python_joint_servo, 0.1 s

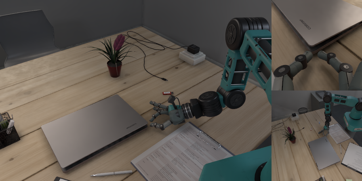R joints 12 76 121 -67 -12 -17, 435 192 30, 27 87 -42, 96 -27 6, 8, tips 0 -15 121, 19 84 110, 0 8 122, -19 84 110. Camera -127 442 676, 74 -23 -63, -29 -96 1
arm.servo_j([0.212, 1.332, 2.107, -1.171, -0.202, -0.299])
arm.gripper.move(0.008)
arm.move_thumb(0.000, -0.015, 0.121)
arm.move_index(0.019, 0.084, 0.110)
arm.move_middle(0.000, 0.008, 0.122)
arm.move_ring(-0.019, 0.084, 0.110)

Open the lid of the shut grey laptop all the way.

arm.servo_j([0.215, 1.352, 2.135, -1.187, -0.229, -0.300])
arm.gripper.move(0.012)
arm.move_index(0.019, 0.087, 0.108)
arm.move_middle(0.000, 0.013, 0.123)
arm.move_ring(-0.019, 0.087, 0.108)
